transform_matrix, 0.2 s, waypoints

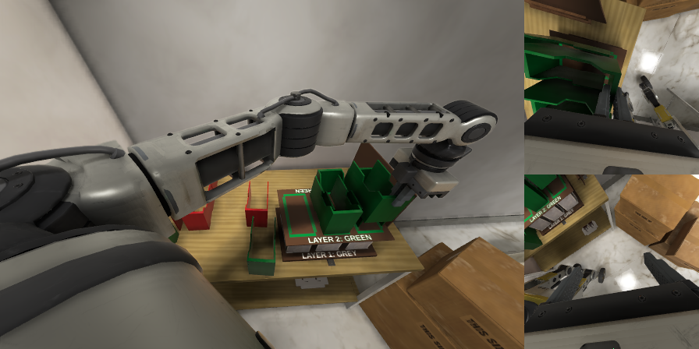R 267 -362 405, 36 14 -92, 36 -93 0, 110. L 535 -43 290, 1 0 -100, -75 -66 -1, 8. Base. Head 38 43. Camera 105 51 638, 58 45 -68, 62 -79 0
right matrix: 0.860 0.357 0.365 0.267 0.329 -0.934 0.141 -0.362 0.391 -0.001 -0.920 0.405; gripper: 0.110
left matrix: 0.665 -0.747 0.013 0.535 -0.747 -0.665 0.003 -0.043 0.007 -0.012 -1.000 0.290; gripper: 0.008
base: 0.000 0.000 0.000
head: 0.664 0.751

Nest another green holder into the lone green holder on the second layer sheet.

right matrix: 0.860 0.357 0.365 0.266 0.329 -0.934 0.141 -0.362 0.391 -0.001 -0.920 0.405
left matrix: 0.665 -0.747 0.015 0.535 -0.747 -0.665 0.004 -0.043 0.007 -0.014 -1.000 0.255; gripper: 0.000
